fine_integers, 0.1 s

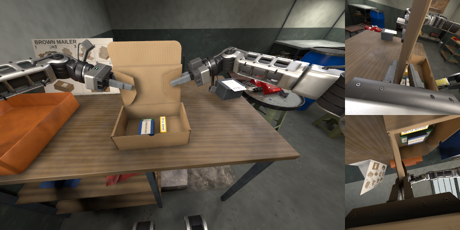R 527 -47 177, -3 94 -34, -100 -3 0, 8. L 523 114 177, 2 -94 -34, -100 -2 0, 30. Base. Head -5 42. Camera 123 -7 374, 74 -7 -67, -9 -100 0
52723,-4747,17671,-14922,14420,10411,818,52272,11355,17723,14739,-14498,10347,2981,0,0,0,-877,7323

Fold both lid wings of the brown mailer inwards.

52737,-4746,17671,-14861,14445,10373,807,52316,11402,17693,14807,-14432,10399,2974,-8,-8,-1,-867,7311
